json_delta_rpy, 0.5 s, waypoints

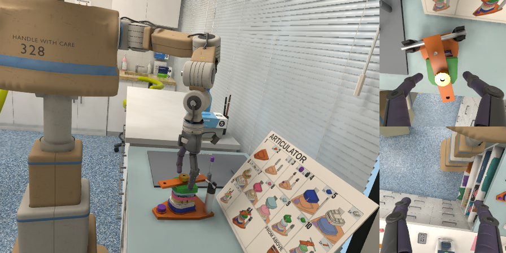R 285 -197 424, 0 0 -100, 0 100 0, 126, tips 0 -74 146, 0 74 147. L 431 385 119, 0 0 -100, 100 2 0, 82, tips 0 50 146, 0 -49 147. Base. Camera 1106 102 509, -88 36 -30, 33 93 15

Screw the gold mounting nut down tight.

{"right": {"position": {"x": 0.1, "y": 0.0, "z": 0.0}}, "left": {"position": {"x": -0.6, "y": 0.3, "z": -19.8}, "rotation": {"roll": -0.1, "pitch": -0.4, "yaw": 0.0}, "thumb": {"thumb_x": 0.0, "thumb_y": -0.3, "thumb_z": -0.2}, "index": {"index_x": 0.0, "index_y": 0.1, "index_z": -0.4}}}
